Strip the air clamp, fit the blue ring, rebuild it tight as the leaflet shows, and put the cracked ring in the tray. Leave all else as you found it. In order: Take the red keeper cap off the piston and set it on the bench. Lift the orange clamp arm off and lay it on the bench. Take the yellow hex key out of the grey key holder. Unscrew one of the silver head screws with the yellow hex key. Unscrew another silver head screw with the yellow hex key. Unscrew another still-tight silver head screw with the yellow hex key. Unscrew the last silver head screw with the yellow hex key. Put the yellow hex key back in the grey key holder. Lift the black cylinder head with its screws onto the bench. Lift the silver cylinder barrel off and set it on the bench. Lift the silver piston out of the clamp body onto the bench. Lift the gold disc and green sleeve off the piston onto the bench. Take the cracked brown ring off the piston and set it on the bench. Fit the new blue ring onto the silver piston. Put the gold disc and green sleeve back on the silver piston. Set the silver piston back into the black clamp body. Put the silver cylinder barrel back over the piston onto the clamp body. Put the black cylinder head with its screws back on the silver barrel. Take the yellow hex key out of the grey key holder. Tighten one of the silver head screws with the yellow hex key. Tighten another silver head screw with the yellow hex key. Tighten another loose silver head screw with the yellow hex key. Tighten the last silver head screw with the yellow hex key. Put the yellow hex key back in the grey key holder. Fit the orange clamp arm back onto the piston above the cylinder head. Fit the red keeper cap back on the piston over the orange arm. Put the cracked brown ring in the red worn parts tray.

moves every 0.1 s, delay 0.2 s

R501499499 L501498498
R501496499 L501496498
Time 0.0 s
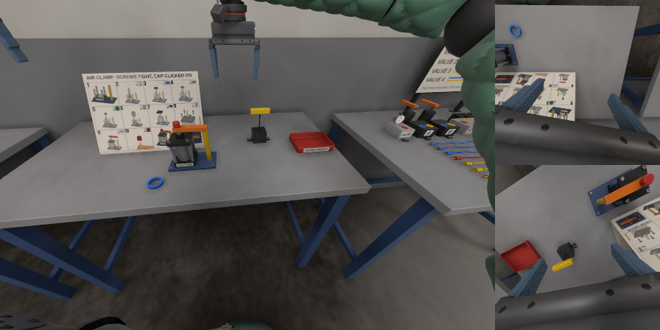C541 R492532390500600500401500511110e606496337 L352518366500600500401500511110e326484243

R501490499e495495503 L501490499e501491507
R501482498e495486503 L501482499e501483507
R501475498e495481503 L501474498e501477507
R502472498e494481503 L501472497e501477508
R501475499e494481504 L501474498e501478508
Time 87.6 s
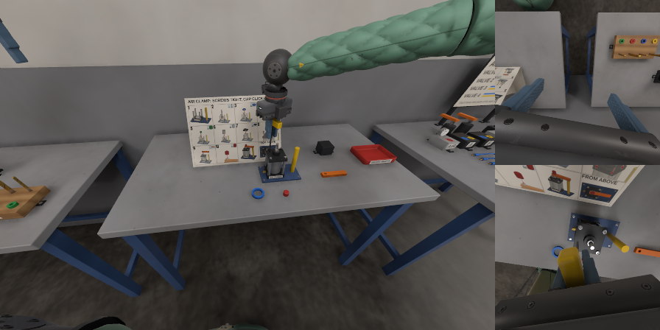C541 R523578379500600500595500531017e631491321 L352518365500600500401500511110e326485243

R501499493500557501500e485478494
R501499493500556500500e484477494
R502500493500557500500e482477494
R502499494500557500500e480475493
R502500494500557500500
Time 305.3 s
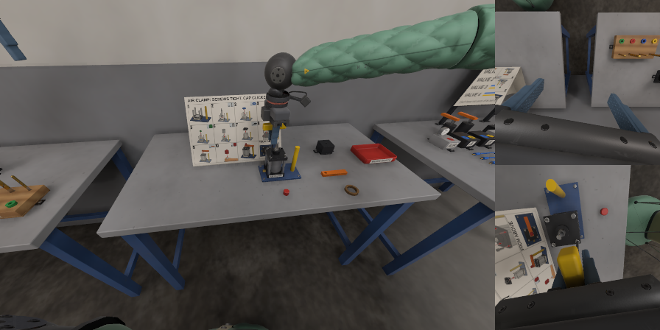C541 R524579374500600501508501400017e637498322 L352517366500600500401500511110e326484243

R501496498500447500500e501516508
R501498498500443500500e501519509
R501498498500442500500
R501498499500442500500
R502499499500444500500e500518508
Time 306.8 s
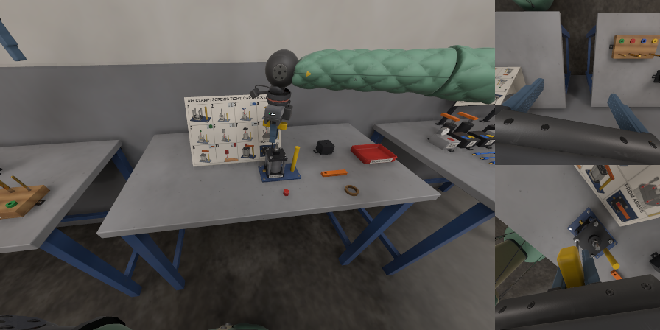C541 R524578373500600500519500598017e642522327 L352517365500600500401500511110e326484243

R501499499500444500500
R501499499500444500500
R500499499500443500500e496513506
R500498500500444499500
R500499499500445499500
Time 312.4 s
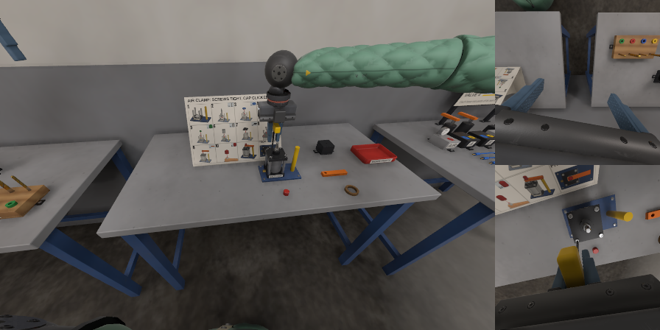C541 R524578373500600500595500532017e641517326 L352517365500600500401500511110e326484243

R502498499500444500500e499515506
R501499499500444500500
R500498499500445500500e497512506
R501499499500445500500
R501498500500445500500
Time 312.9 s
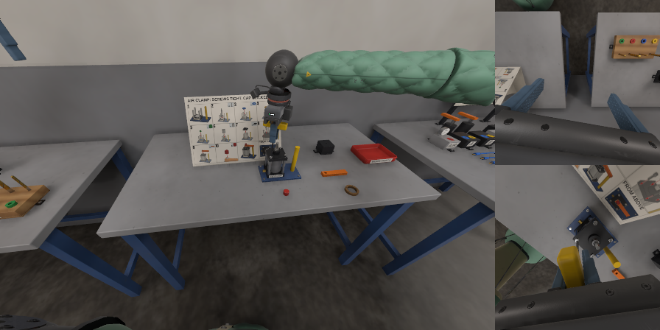C541 R524578373500600500513500599017e642523328 L352517365500600500401500511110e326484243

R501499500500445500500e497514506
R501499499500444500500
R501498499500445500500e497511505
R500499499500444500500
R500499500500444500500
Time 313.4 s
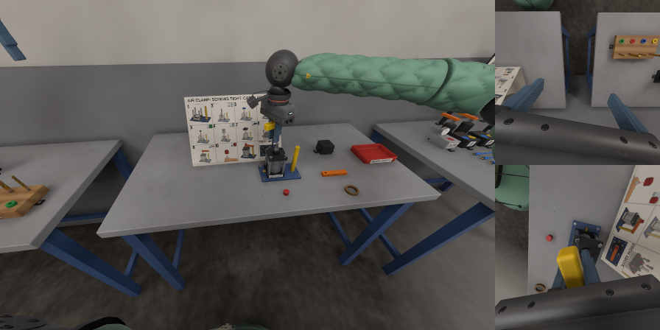C541 R524578374500600500429500571017e643530329 L352517365500600500401500511110e326484243

R500499499500445499500e495511506
R500499499500445500500
R500498498500444500500e496510505
R501499498500454500500
R500498499500467500500
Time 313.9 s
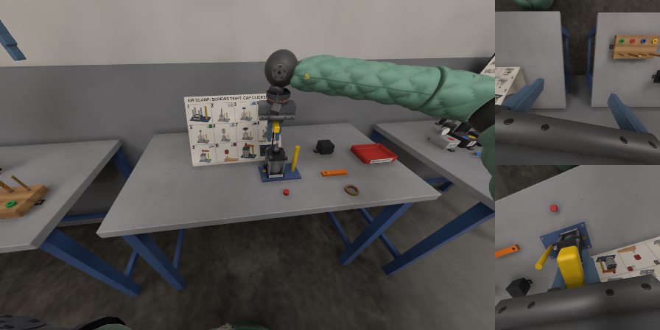C541 R524578374500600500403500476017e642535331 L352517365500600500401500511110e326484243

R500502499500480500500
R501505499
R501505499
hold
hold
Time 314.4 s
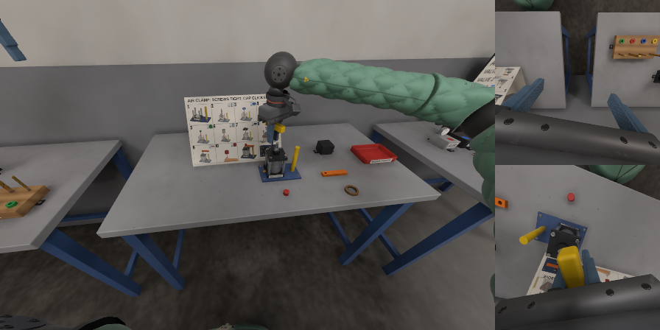C541 R524580374500600500421500438017e642538331 L352517365500600500401500511110e326484243

hold
R501500499500523500500e498497501
R502500499500545500500
R502500499501556500500
R502500499501557500500e498492500
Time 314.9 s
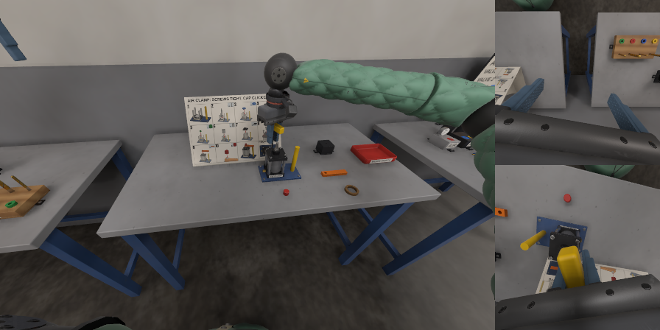C541 R524580374500600500406500465017e642536331 L352516366500600500401500511110e326484243

R502500499500556500500
R502500499500556500500
R502500498500557500500e497490500
R502500498501556500500
R501500498501557500500
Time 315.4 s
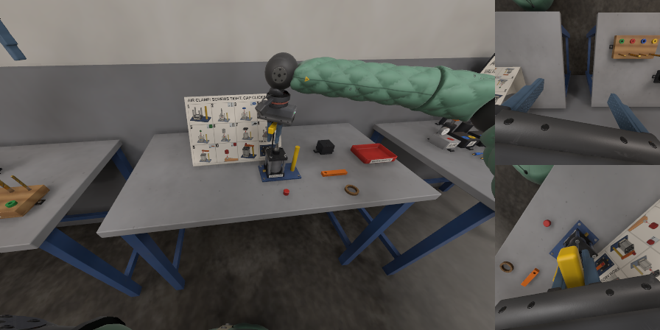C541 R524580374500600500421500562017e642531330 L352516366500600500401500511110e326484243

R501500498500556500500e496492501
R501500498500556500500
R501500498500555500500
R501500498500555500500e496490500
R501500498500556500500
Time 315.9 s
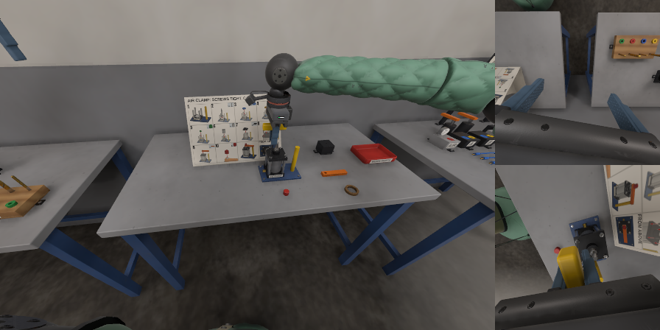C541 R524580374500600500512500599017e642526328 L352517366500600500401500511110e326484243

R501500498500556500500
R501500498500556500500e494488501
R500500498500557500500
R500500498500555500500
R500500498500555500500e493489501
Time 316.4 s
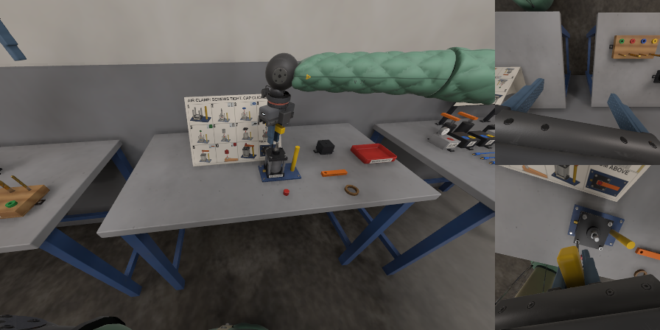C541 R524580373500600501595500531017e642519327 L352517366500600500401500511110e326484243

R500500499500555500500
R500500499500556500500e492486500
R500500499500556500500
R501500499500558500500
R501500499500558500500e492486500
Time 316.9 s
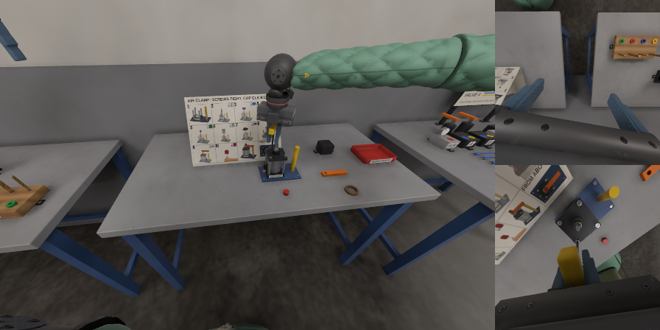C541 R524580373500600500583500444017e640511325 L352517366500600500401500511110e326484243

R501500499500559501500
R501500499500556500500e491484499
R501497499500526500500
R501494499500489500500
R501493498500461500500
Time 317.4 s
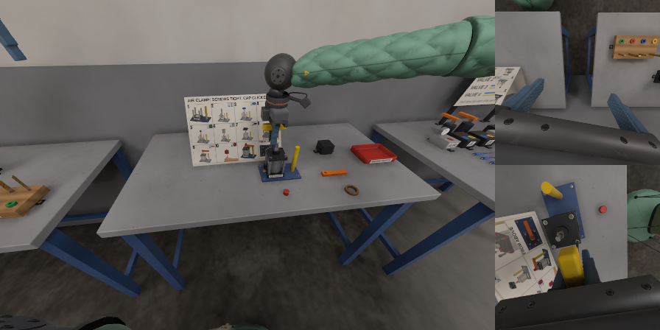C541 R524580374500600500508500400017e638503323 L352517366500600500401500511110e326484243

R501495498500448500500
R501497498500443500500e500517508
R501498498500444500500
R501499498500445500500
R502499499500445500500e500517507
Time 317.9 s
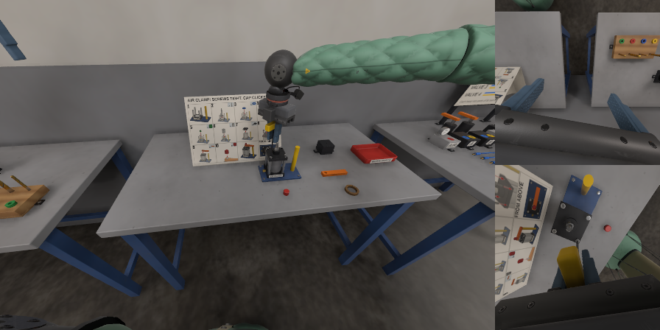C541 R524578373500600500583500444017e640511325 L352516365500600500401500511110e326484243

R502499499500445500500
R502498499501444500500
R501499499500444500500e500515506
R502499499500443500500
R501499499500444500500
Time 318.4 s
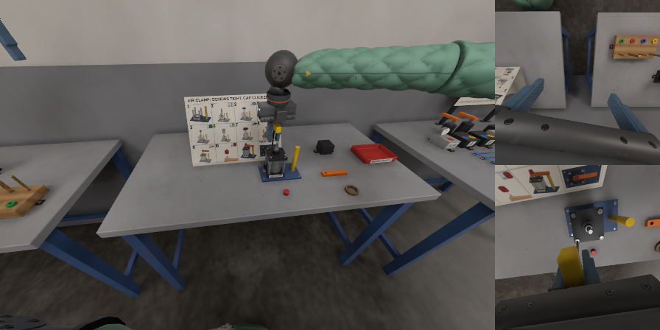C541 R524578373500600500587500550017e642518326 L352517365500600500401500511110e326484243

R501499499500445500500e498515506
R501498499500444500500
R501499499500444500500
R501499500500444500500e497513506
R501499500500445500500
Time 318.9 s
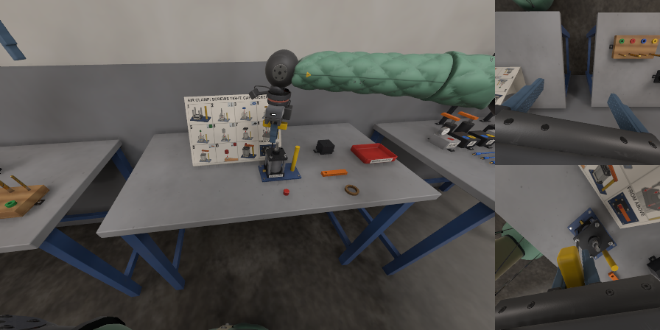C541 R524578373500600500513500599017e642525328 L352516365500600500401500511110e326484243

R501498499500444500500
R501499499500444500500e496514506
R500499500500444500500
R500498500500444500500e497511505
R500499499500444500500
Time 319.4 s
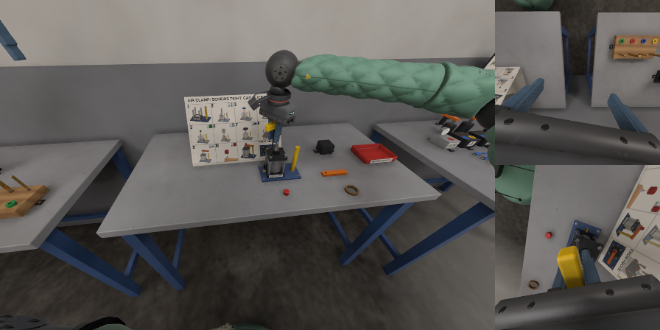C541 R524578374500600500416500554017e642531330 L352517365500600500401500511110e326484243

R500498499500445500500e496510505
R500499499500445500500
R500499498500445500500
R501499498500454500500e497509504
R501498499501466500500
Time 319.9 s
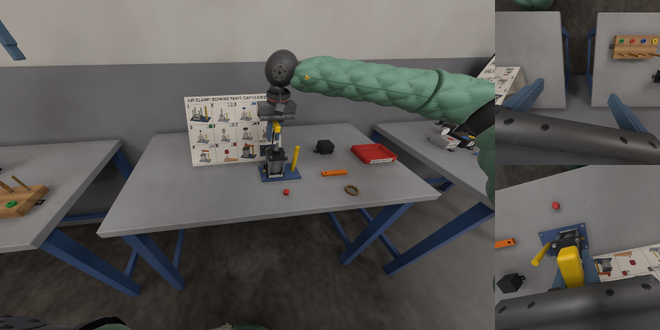C541 R524578374500600500409500459017e642537331 L352516365500600500401500511110e326484243

R501501499501481500500
R500506498
R501505499500499500500
hold
R501500499500500500500
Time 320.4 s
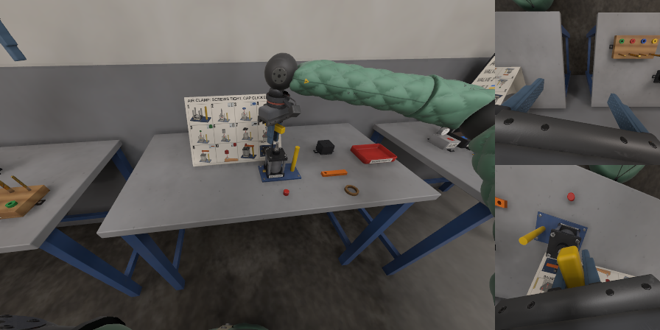C541 R524580374500600500421500438017e642539331 L352517365500600500401500511110e326484243

hold
hold
R501500499500516500500
R502500499500539500500
R502500499500553500500e499493500
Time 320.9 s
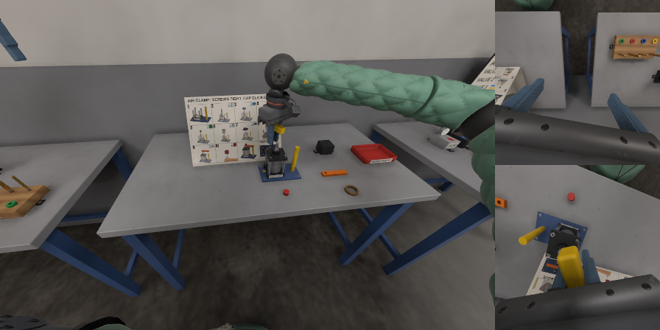C541 R524580374500600500412500452017e642539331 L352517366500600500401500511110e326484243

R502500499500556500500
R502500499500557500500
R502500499500557500500e498492500
R502500498500557500500
R502500498500558500500
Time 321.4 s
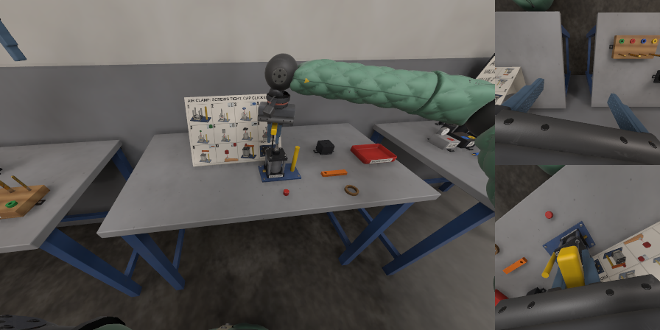C541 R524580374500600500408500539017e643534330 L352517366500600500401500511110e326484243

R501500498500557500500e496492501
R501500498500557500500
R501500498500556499500
R501500498500557500500e497490500
R501500498500557500500
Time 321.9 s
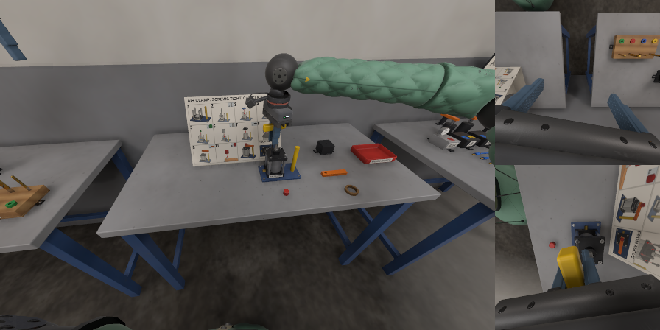C541 R524580374500600500487500599017e643529329 L352517366500600500401500511110e326484243

R501500498500557500500
R501500498500555500500e495491501
R501500498500556500500
R500500498500556500500e494489501
R500500498500555500500
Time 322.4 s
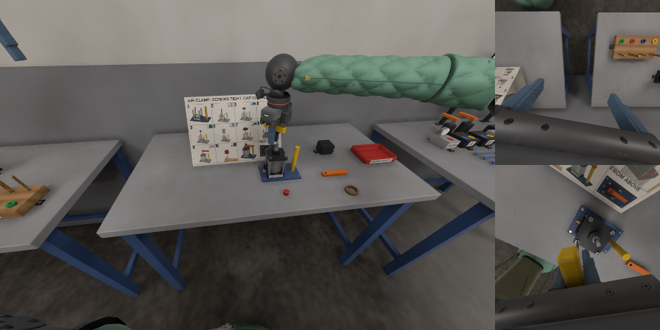C541 R524580373500600500584500554017e642523328 L352517366500600500401500511110e326484243

R500500498500557500500e494487500
R500500499500556500500
R500500499500557500500
R500500499500556500500e493488501
R501501499500556500500
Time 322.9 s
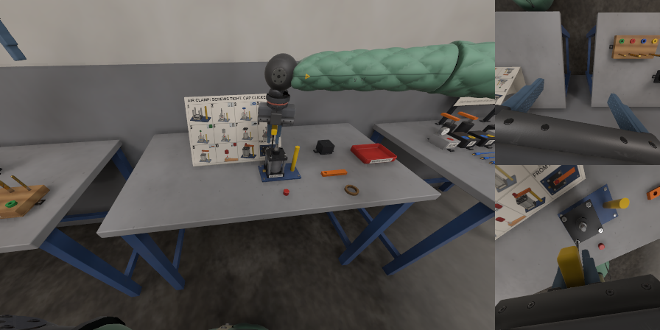C541 R524580373500600500593500464017e641515326 L352517366500600500401500511110e326484243

R501501499500553500500
R501501499500549500500e493489500
R501501499500545500500
R501501499500543500500
R501501499500534500500
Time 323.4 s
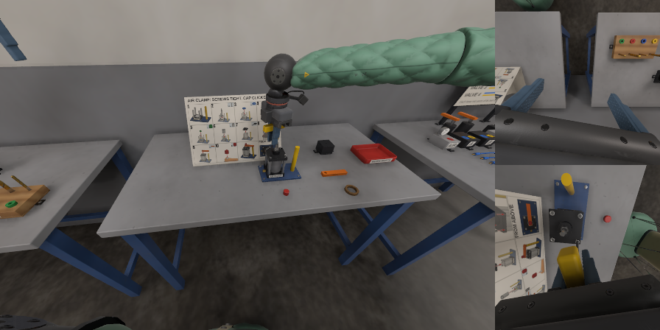C541 R524580374500600500529500404017e639508325 L352516366500600500401500511110e326484243

R501501499500517500500
hold
hold
R501500499500493500500
R501499499500485500500e496504505
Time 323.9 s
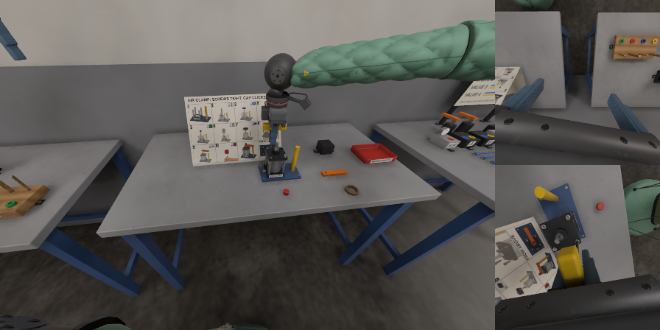C541 R524580374500600500501500400017e639506324 L352516366500600500401500511110e326484243

R501496498500485500500
R501492498500486500500
R503492498500471500500
R506494499500453500500
R508497499500445500500e505517504
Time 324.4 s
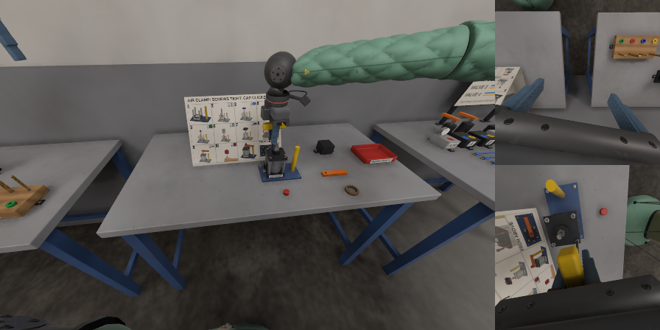C541 R524578373500600500533500406017e640508324 L352517365500600500401500511110e326484243

R508498499500444500500e504517504
R507497499501444500500e504515503
R506497499500445500500e503516504
R506497500500445500500e503516504
R507498500500446500500e503518504
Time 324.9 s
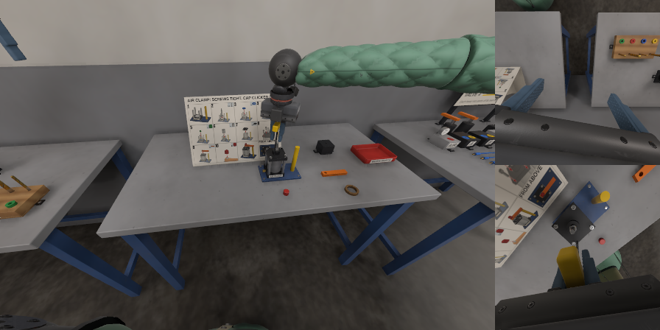C541 R527577373500600500599500488017e643516324 L352517365500600500401500511110e326484243

R507498500500446500500e503516503
R507498499500445500500e502515503
R507498499500446500500e502514503
R507498500500445500500e502514503
R507498500500445500500e501514503
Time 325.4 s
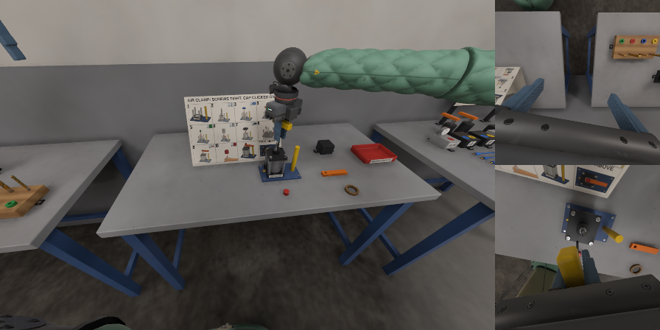C541 R530577374500600500571500570017e647523324 L352517365500600500401500511110e326484243

R506499500500446500500e501514503
R506498500500446500500e501514503
R506499500500446500500e500512503
R506499500500445500500e500513503
R506499500500445500500e500513503
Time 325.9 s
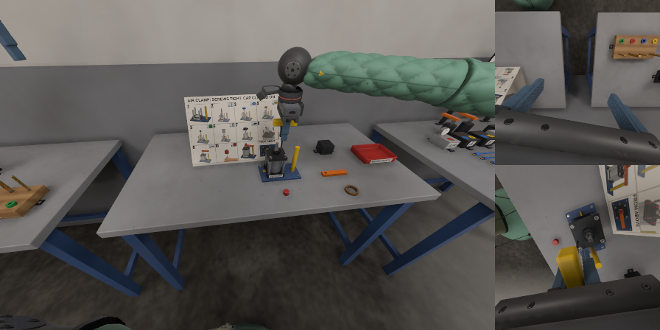C541 R533577375500600500480500598017e649529324 L352517365500600500401500511110e326484243

R506499500500445500500e500513503
R506499500500446500500e499511503
R506499500500445500500e499512503
R506499500500446500500e500511502
R506499500500446500500e500511502
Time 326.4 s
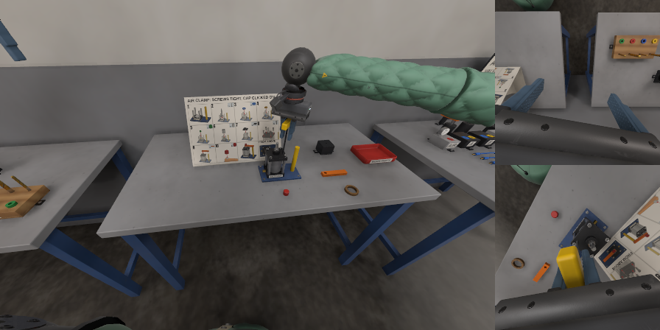C541 R536577375500600500406500535017e651535324 L352517365500600500401500511110e326484243

R506499500500446500500e500511502
R505499499500449499500e499510503
R503499499500468499500e497507504
R501498499500488500500
R501499499
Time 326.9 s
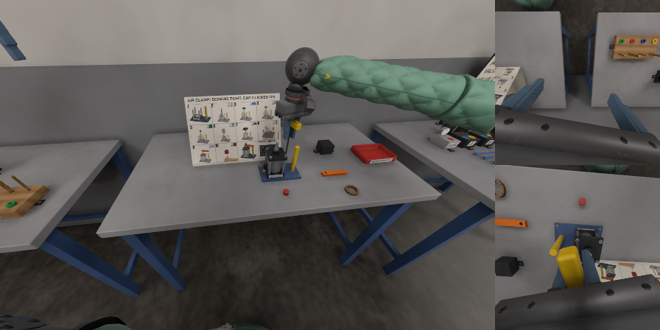C541 R538577376501600500413500452017e652539323 L352517365500600500401500511110e326484243

hold
hold
R501500499501500500500
R501502499
R500504498
R500505498
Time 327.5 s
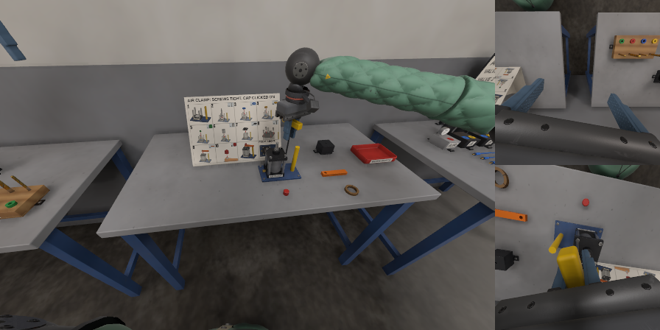C541 R538578376500600501414501450017e652539323 L352517365500600500401500511110e326484243

R501503499
hold
hold
R502500499500522500500
R502500499500545500500e498495501
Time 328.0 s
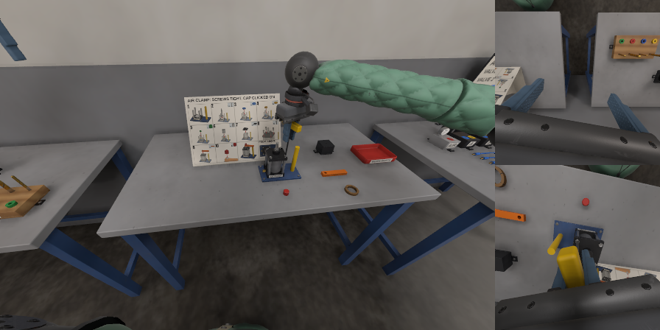C541 R538579376500600500414500450017e652540323 L352517366500600500401500511110e326484243

R502500499500555500500
R502500499500556500500
R502500499500555500500e498494501
R502500499500556500500
R502500498500556500500e497492501
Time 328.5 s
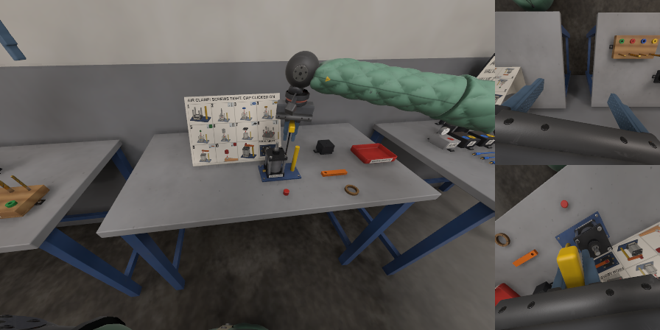C541 R538579376500600500407500538017e653537322 L352516366500600500401500511110e326484243

R501500498501554500500
R501500498501555500500
R501500498500556500500e497492501
R501500498500555500500
R501500498500555500500
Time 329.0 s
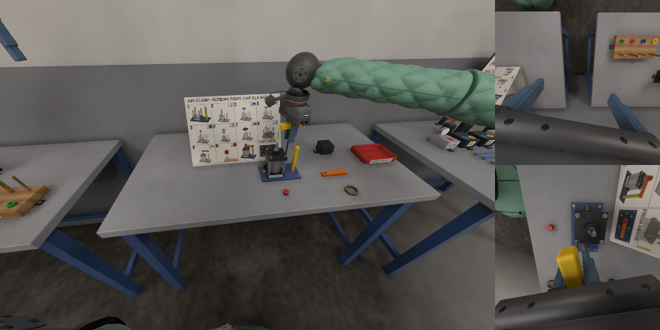C541 R539579375500600500483500599017e653532321 L352517366500600500401500511110e326484243

R501500498500555500500e497492501
R501500498500556500500
R501500498500555500500
R501500498500556500500e496491501
R500500499500556500500
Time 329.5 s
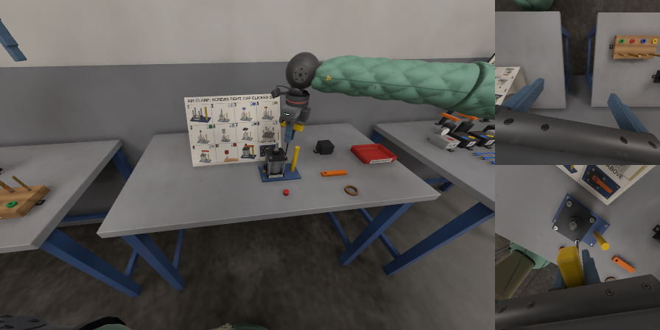C541 R538579375500600500574500567017e653528320 L352517366500600500401500511110e326484243

R500500499500555500500
R500500499500555500500e496491501
R500500499500556500500
R500500499500556500500
R500500499500556500500e495489501
